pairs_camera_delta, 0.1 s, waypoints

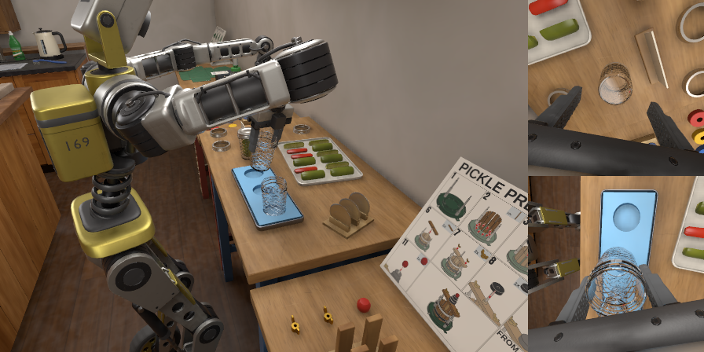R -1 -85 931, -19 78 60, 83 -20 53, 63. L 5 -284 1303, 3 87 49, -94 -14 31, 92. Base. Camera 1413, -3 -86 -50

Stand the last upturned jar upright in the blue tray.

R: position x=-3 y=+48 z=+24 rotation rx=-7.2 ry=+6.4 rz=-10.8 grip=-10 | L: position x=+1 y=+5 z=+4 rotation rx=+0.2 ry=+0.3 rz=-0.1 | base forward=+0 left=+0 turn_left=+0.0
